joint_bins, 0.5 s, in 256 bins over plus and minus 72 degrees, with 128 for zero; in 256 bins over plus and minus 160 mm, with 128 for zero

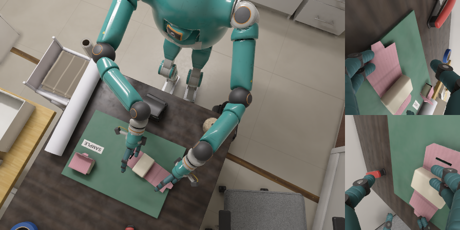R joints 101 28 -57 68 -145 76 61, 748 -17 942, 72 -2 -69, -69 2 -72, 88, tips 0 -53 145, 12 52 147, -12 52 147. L joints 80 35 -20 63 -128 63 -15, 783 152 907, 63 -38 -68, 53 -43 73, 89, tips 0 54 146, 12 -52 146, -12 -52 147. Torso joints 409. Base. Camera 774 167 1919, -26 -8 -96, -33 94 1

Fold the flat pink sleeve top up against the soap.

121 145 129 147 140 117 105 178 128 128 128 128 128 128 128 128 128 128 128 128 128 128 128 128 179 128 128 128 128 128 128 128 128 128 128 128 128 128
